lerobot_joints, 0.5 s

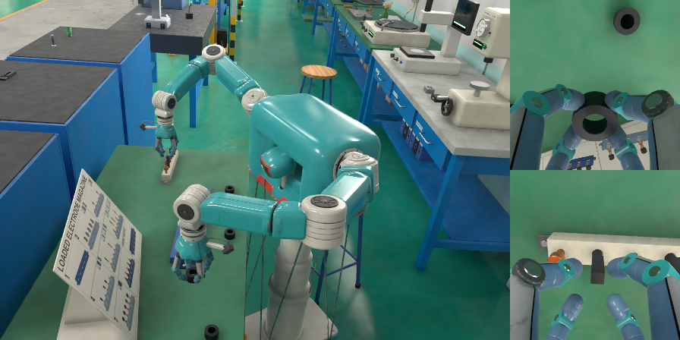R joints 57 107 -71 121 -82 68 10, 324 -475 100, 0 2 -100, -95 -31 0, 33, tips 0 -23 123, 23 0 123, 0 24 123, -24 0 123. L joints 89 56 -82 89 -80 84 141, 513 238 154, 0 -1 -100, 0 100 -1, 29, tips 0 21 123, 21 0 122, 0 -22 123, -22 0 123. Torso joints 459. Base. Camera 820 982 936, -46 -73 -51, -87 50 7
{"right_j1.pos": 56.7, "right_j2.pos": 106.6, "right_j3.pos": -71.1, "right_j4.pos": 121.1, "right_j5.pos": -82.1, "right_j6.pos": 67.9, "right_j7.pos": 10.1, "right_grip.pos": 26, "right_thumb_x.pos": 0.0, "right_thumb_y.pos": -23.2, "right_thumb_z.pos": 123.0, "right_index_x.pos": 22.9, "right_index_y.pos": 0.0, "right_index_z.pos": 122.7, "right_middle_x.pos": 0.0, "right_middle_y.pos": 23.5, "right_middle_z.pos": 123.2, "right_ring_x.pos": -23.6, "right_ring_y.pos": 0.0, "right_ring_z.pos": 122.9, "left_j1.pos": 89.4, "left_j2.pos": 56.2, "left_j3.pos": -81.5, "left_j4.pos": 89.1, "left_j5.pos": -80.2, "left_j6.pos": 83.7, "left_j7.pos": 140.5, "left_grip.pos": 23, "left_thumb_x.pos": 0.0, "left_thumb_y.pos": 20.5, "left_thumb_z.pos": 122.8, "left_index_x.pos": 20.9, "left_index_y.pos": 0.0, "left_index_z.pos": 122.2, "left_middle_x.pos": 0.0, "left_middle_y.pos": -22.0, "left_middle_z.pos": 122.9, "left_ring_x.pos": -21.7, "left_ring_y.pos": 0.0, "left_ring_z.pos": 123.0, "t1.pos": 459.4, "forward.pos": 0.0, "left.pos": 0.0, "turn_left.pos": 0.0}

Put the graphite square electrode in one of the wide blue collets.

{"right_j1.pos": 52.1, "right_j2.pos": 103.6, "right_j3.pos": -73.3, "right_j4.pos": 119.9, "right_j5.pos": -86.8, "right_j6.pos": 62.3, "right_j7.pos": -0.7, "right_grip.pos": 26, "right_thumb_x.pos": 0.0, "right_thumb_y.pos": -23.4, "right_thumb_z.pos": 123.0, "right_index_x.pos": 22.5, "right_index_y.pos": 0.0, "right_index_z.pos": 122.8, "right_middle_x.pos": 0.0, "right_middle_y.pos": 23.8, "right_middle_z.pos": 123.3, "right_ring_x.pos": -23.8, "right_ring_y.pos": 0.0, "right_ring_z.pos": 122.8, "left_j1.pos": 89.4, "left_j2.pos": 56.3, "left_j3.pos": -81.5, "left_j4.pos": 89.2, "left_j5.pos": -80.2, "left_j6.pos": 83.7, "left_j7.pos": 140.5, "left_grip.pos": 11, "left_thumb_x.pos": -1.0, "left_thumb_y.pos": 2.5, "left_thumb_z.pos": 113.8, "left_index_x.pos": -4.0, "left_index_y.pos": 0.0, "left_index_z.pos": 108.2, "left_middle_x.pos": -4.0, "left_middle_y.pos": 5.0, "left_middle_z.pos": 107.9, "left_ring_x.pos": 5.3, "left_ring_y.pos": -1.0, "left_ring_z.pos": 108.0, "t1.pos": 459.4, "forward.pos": 0.0, "left.pos": 0.0, "turn_left.pos": 0.0}
